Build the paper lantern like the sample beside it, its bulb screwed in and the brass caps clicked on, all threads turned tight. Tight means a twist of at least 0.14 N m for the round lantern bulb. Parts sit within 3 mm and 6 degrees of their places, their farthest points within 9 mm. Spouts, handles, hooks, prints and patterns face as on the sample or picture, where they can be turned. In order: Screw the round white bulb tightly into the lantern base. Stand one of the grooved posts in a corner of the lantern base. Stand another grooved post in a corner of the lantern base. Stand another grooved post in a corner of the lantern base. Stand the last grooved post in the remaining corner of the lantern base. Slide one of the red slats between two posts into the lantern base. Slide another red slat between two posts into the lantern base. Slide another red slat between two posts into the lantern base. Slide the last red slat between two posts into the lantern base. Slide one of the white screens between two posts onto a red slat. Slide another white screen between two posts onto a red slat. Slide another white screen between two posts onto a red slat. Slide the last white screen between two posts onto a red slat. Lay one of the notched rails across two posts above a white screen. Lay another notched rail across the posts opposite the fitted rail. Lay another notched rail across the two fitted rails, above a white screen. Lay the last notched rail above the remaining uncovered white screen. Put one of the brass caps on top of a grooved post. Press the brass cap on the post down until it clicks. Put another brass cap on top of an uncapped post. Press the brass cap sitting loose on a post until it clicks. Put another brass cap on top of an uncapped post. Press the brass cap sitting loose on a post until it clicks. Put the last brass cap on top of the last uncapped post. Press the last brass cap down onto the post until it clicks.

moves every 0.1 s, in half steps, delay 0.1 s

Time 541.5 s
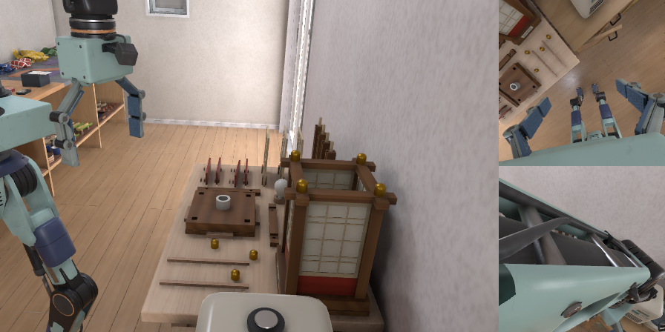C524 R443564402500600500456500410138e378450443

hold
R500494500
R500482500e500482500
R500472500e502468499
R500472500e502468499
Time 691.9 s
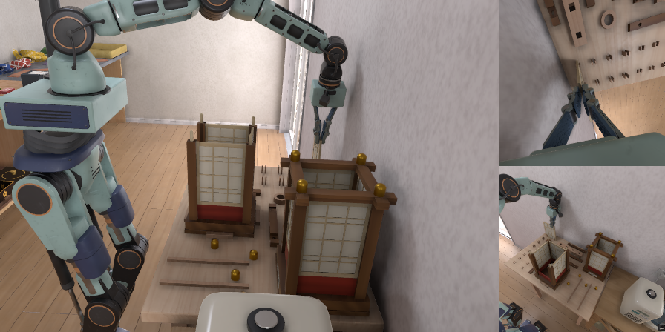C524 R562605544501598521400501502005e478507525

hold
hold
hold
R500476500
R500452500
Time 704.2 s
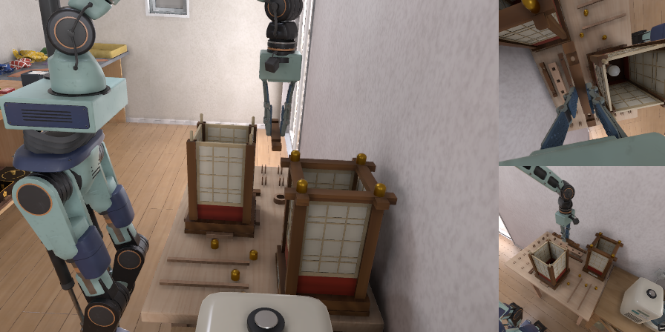C524 R519575483502600501400502504021e453462517

R432460526506502503500
R447498520505502501500
R468522512504502502500e490496506
R485520506
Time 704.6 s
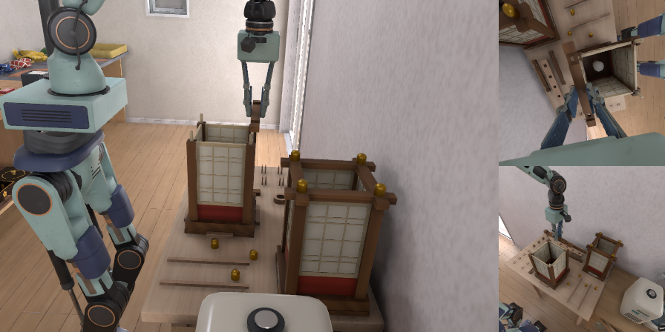C524 R506569488501600505400501505021e439452517

R498508504
hold
hold
R501504497500500496500
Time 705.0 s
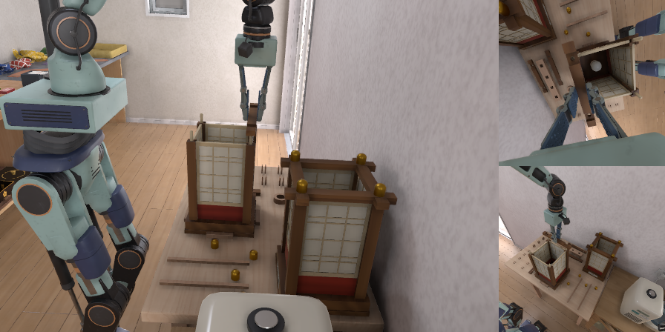C524 R506570489500600506400500505021e440452518

R501510497498500492500
R499512498
R501512502
R501512502498500501500
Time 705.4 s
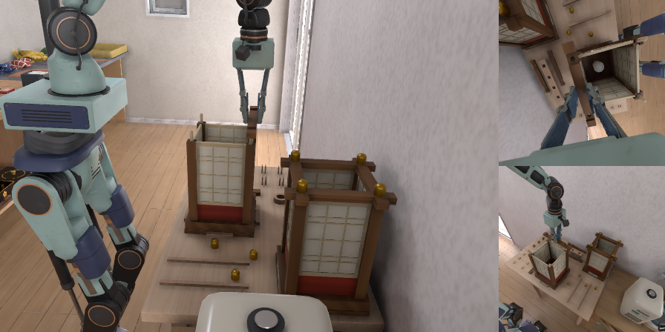C524 R506573488504600504400504505021e439452518

R499510503496500500500
R500508504495500499500
R499506503495500499500
R500502500496500500500
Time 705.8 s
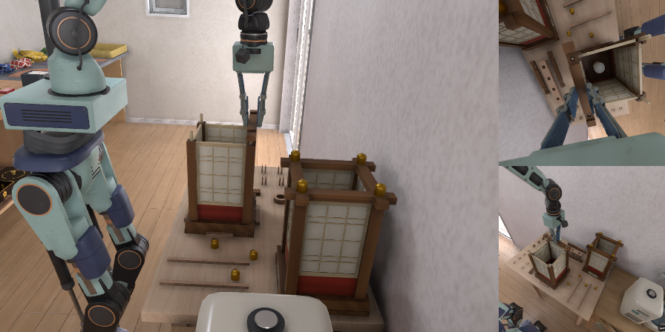C524 R506575489504600501400504505021e439453520

R500500500
hold
hold
R500506500
R498512501499500498500
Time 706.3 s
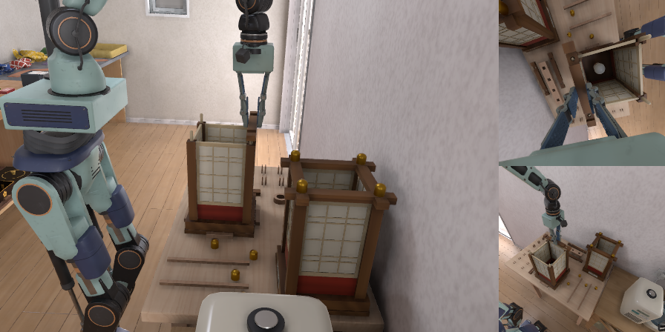C524 R506575489504600500400504505021e440453520

R498516501
R498516501
R498516501
R500514500
